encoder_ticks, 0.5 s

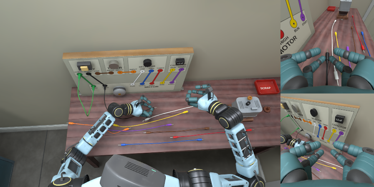R joints -9 58 36 135 83 -64 89, 470 -286 1139, 78 46 -42, 50 -86 0, 25, tips 19 -21 109, 19 21 110, -19 16 131, -19 -17 131. L joints 32 12 -46 86 69 -48 46, 508 -121 890, 22 -87 -45, -97 -24 0, 25, tips 19 20 109, 19 -21 109, -19 -12 132, -19 12 131. Torso joints 688. Base. Camera 27 -30 1996, 46 -3 -89, -6 -100 0
1948,2712,2459,3582,2993,1321,3065,25,19,-21,109,19,21,110,-19,16,131,-19,-17,131,2411,2183,1528,3031,2837,1498,2577,25,19,20,109,19,-21,109,-19,-12,132,-19,12,131,688,0,0,2048

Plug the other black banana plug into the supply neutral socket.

1948,2712,2459,3581,2992,1321,3065,25,19,-21,109,19,20,110,-19,16,131,-19,-17,131,2288,2280,1654,3359,2425,1433,3062,25,19,20,109,19,-21,109,-19,1,127,-19,-1,127,688,0,0,2048
